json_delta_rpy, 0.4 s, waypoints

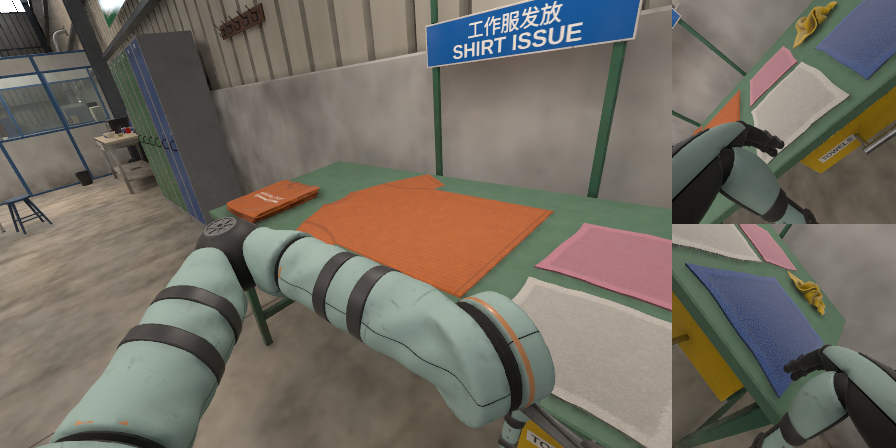R 475 -299 877, 0 0 -100, 100 0 0, 81, tips 13 -10 103, 18 89 104, 3 90 105. L 468 109 924, 0 0 -100, -100 0 0, 81, tips 13 10 103, 18 -89 104, 3 -89 105. Base. Head 42 15. Camera 198 62 1298, 63 65 -43, 65 -74 -17

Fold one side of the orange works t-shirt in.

{"right": {"position": {"x": -0.8, "y": -0.1, "z": -0.9}, "rotation": {"roll": -0.1, "pitch": -0.1, "yaw": 0.0}}, "left": {"position": {"x": -0.6, "y": -0.2, "z": -1.0}, "rotation": {"roll": -0.1, "pitch": -0.1, "yaw": -0.1}}}
